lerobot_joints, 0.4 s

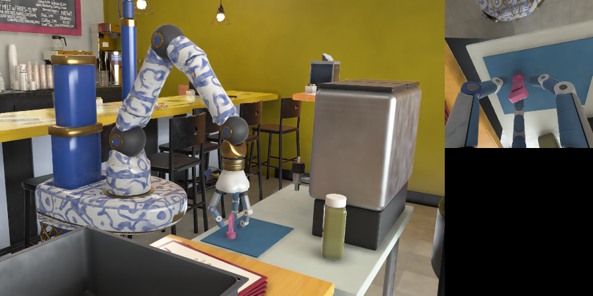R joints 1 22 -6 118 3 40 -55, 453 -38 777, 0 0 -100, 69 73 0, 41, tips 0 -29 147, 25 14 146, -25 15 146. Torso joints 394. Base. Camera 962 -1025 1215, -47 86 -21, 87 49 2
{"j1.pos": 0.6, "j2.pos": 22.1, "j3.pos": -5.7, "j4.pos": 118.1, "j5.pos": 3.1, "j6.pos": 40.1, "j7.pos": -54.6, "grip.pos": 29, "thumb_x.pos": 0.0, "thumb_y.pos": -28.5, "thumb_z.pos": 146.6, "index_x.pos": 24.8, "index_y.pos": 14.1, "index_z.pos": 146.3, "middle_x.pos": -24.8, "middle_y.pos": 14.9, "middle_z.pos": 146.4, "t1.pos": 394.5, "forward.pos": 0.0, "left.pos": 0.0, "turn_left.pos": 0.0}

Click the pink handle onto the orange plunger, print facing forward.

{"j1.pos": 1.1, "j2.pos": 25.5, "j3.pos": -5.1, "j4.pos": 119.2, "j5.pos": 3.6, "j6.pos": 35.3, "j7.pos": -55.1, "grip.pos": 29, "thumb_x.pos": 0.0, "thumb_y.pos": -28.5, "thumb_z.pos": 146.7, "index_x.pos": 25.3, "index_y.pos": 14.3, "index_z.pos": 145.8, "middle_x.pos": -24.9, "middle_y.pos": 14.9, "middle_z.pos": 146.4, "t1.pos": 394.5, "forward.pos": 0.0, "left.pos": 0.0, "turn_left.pos": 0.0}
